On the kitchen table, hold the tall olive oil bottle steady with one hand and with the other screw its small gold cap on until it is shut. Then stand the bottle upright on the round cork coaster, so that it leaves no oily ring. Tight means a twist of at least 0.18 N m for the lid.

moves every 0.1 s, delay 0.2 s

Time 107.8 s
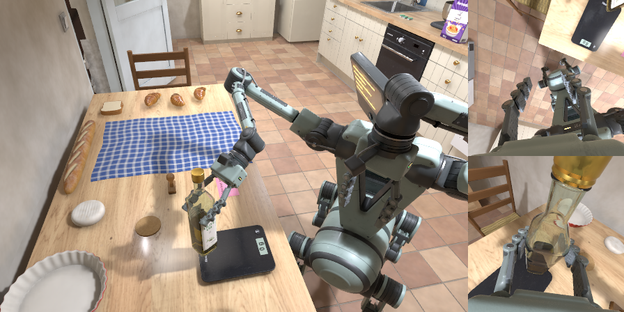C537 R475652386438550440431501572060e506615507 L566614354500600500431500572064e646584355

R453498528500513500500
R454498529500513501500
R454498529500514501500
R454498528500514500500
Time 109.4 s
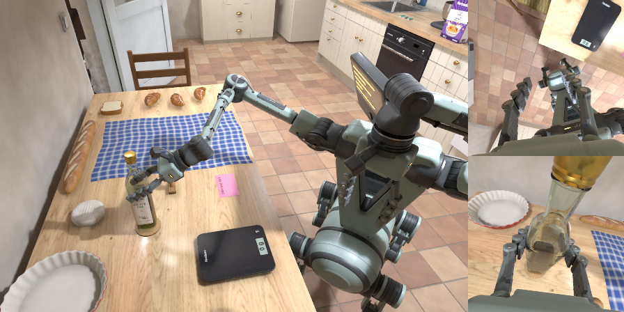C537 R427660416415550483481500598060e504621507 L566614354500600500431500572064e646584355

R501497500
hold
hold
hold
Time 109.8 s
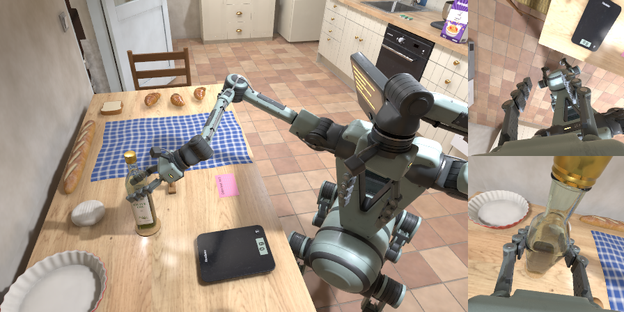C537 R427660416415550483481500598060e504621507 L566614354500600500431500572064e646584355

R501499500
R502502499
R502504499
R502504499
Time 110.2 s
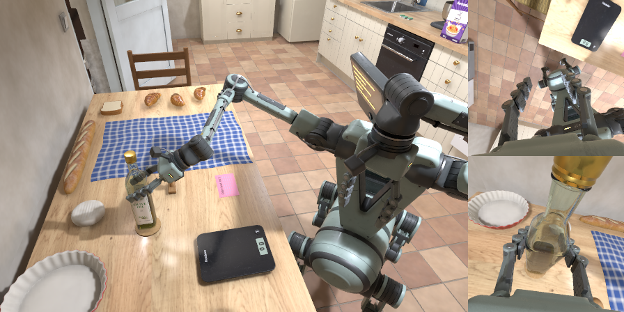C537 R427660416415550483481500598060e504621507 L566614354500600500431500572064e646584355

R501503500
R501503500
R501503500
R501503500
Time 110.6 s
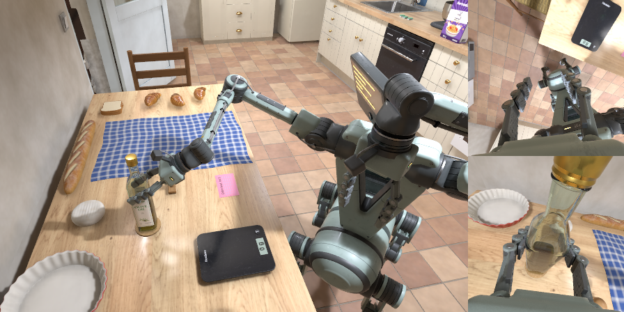C537 R427663415415550483481500598060e503622506 L566614354500600500431500572064e646584355

R501506500
R500499500
hold
hold
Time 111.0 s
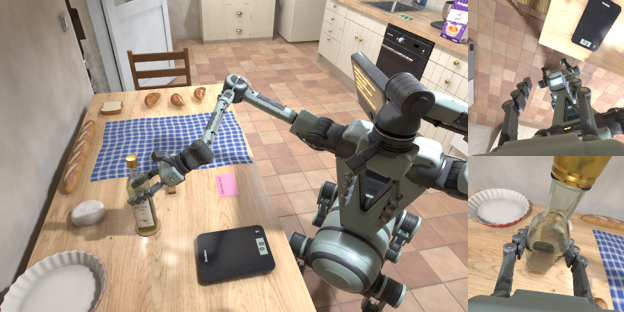C537 R427663415415550483481500598060e503622506 L567614354499600500431500572064e646584355

hold
hold
hold
R501500501500500500540
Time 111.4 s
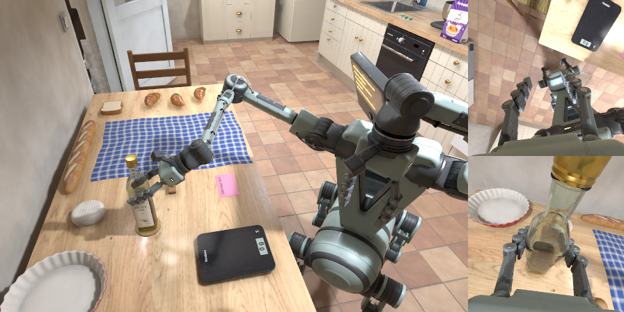C537 R427663415415550483481500598060e503622506 L566614354500600500431500572064e646585355

hold
hold
hold
hold
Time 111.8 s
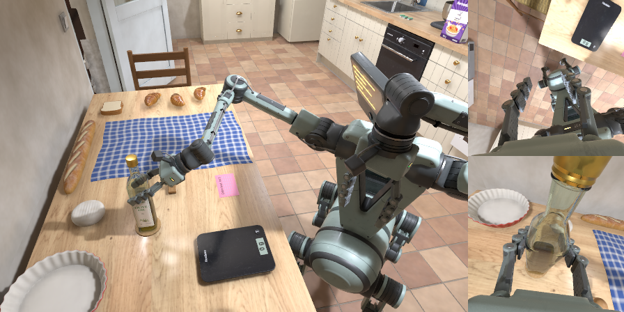C537 R427663415415550483481500598060e503622506 L566614354500600500431500572064e646584355

hold
hold
hold
R502499500
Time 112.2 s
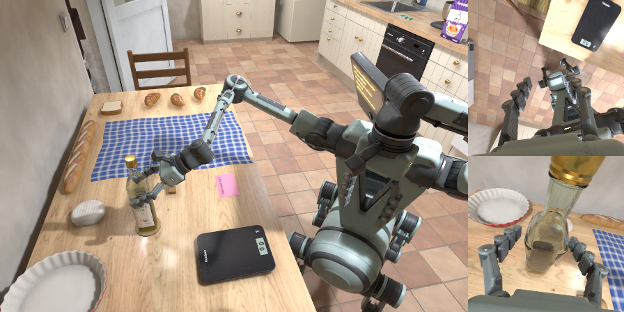C537 R427663415415550483481500598101e503622507 L566614354500600500431500572064e646584355

R509494502
R519488504
R528481505
R533477506
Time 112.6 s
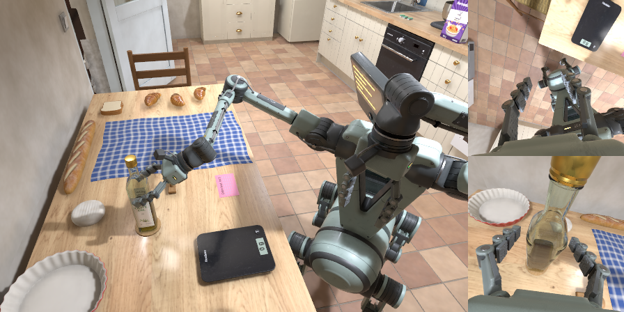C537 R430661416415550483481500598100e504622508 L566614354500600500431500572064e646584355

R533475507
R530476507
R522480504
R513487502
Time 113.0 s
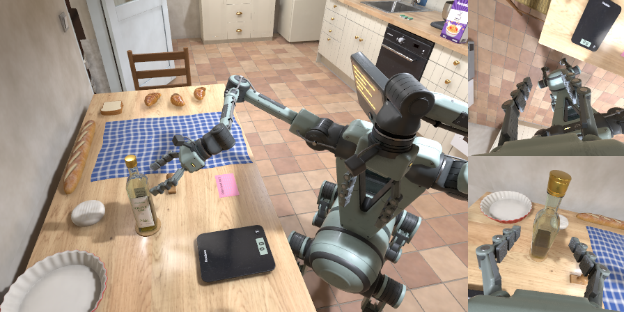C537 R444651419415550483481500598100e506625513 L566614354500600500431500572064e646585355

R506494502
hold
hold
hold
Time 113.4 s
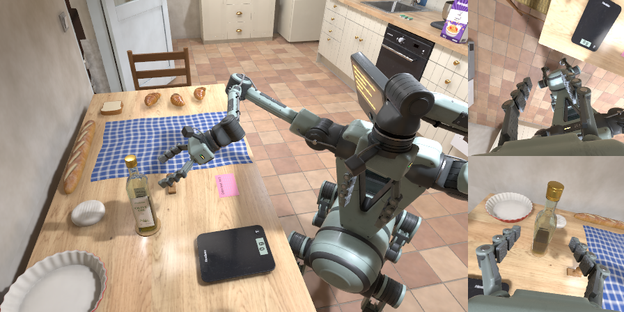C537 R449646420415550483481500598100e507624514 L566614354500600500431500572064e646585355

hold
hold
R499501499
hold
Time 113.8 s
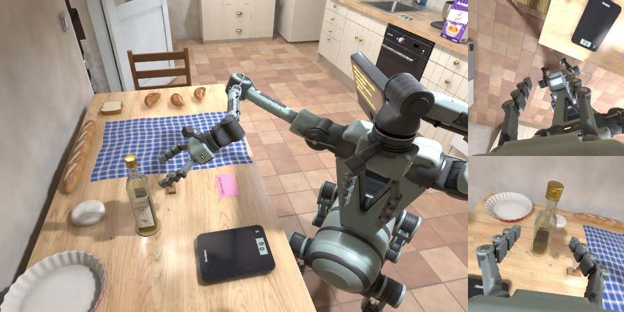C537 R449646420415550483481500598100e507624514 L566614354500600500431500572064e646584355

R500500500
hold
hold
hold
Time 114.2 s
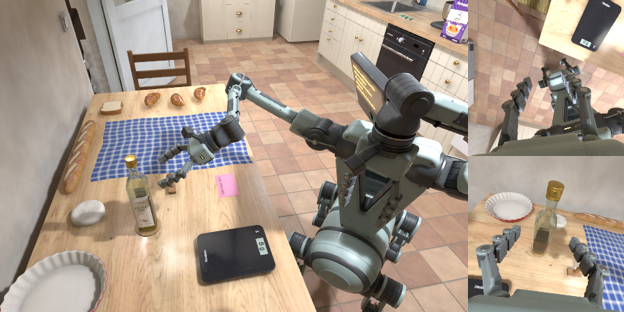C537 R449646420415550483481500598100e507623514 L566614354500600500431500572064e646584355

hold
hold
hold
hold
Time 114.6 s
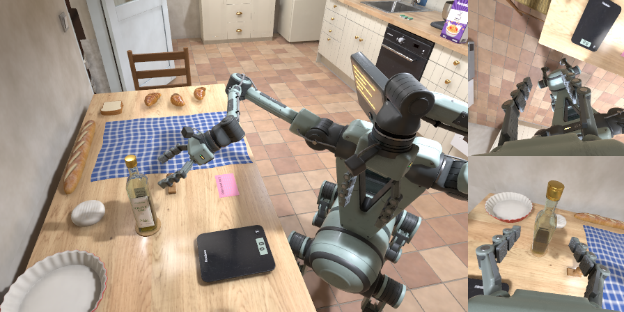C537 R449646420415550483481500598100e507623514 L566614354500600500431500572064e646584355

hold
hold
hold
hold
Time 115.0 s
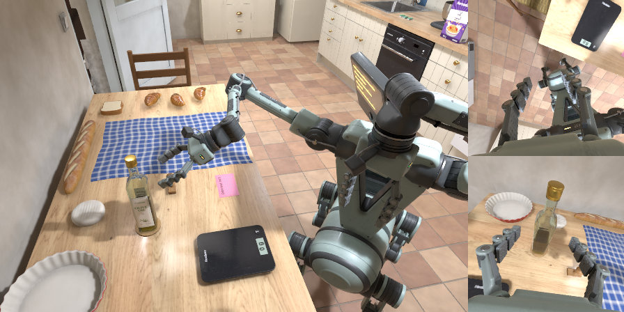C537 R449646420415550483481500598100e507623514 L566614354500600500431500572064e646584355

hold
hold
hold
hold
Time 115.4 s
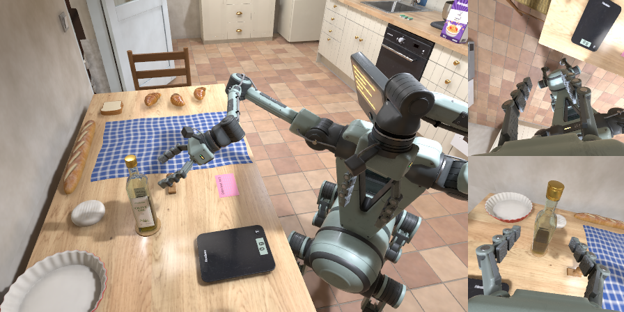C537 R449646420415550483481500598100e507623514 L566614354500600500431500572064e646584355

done
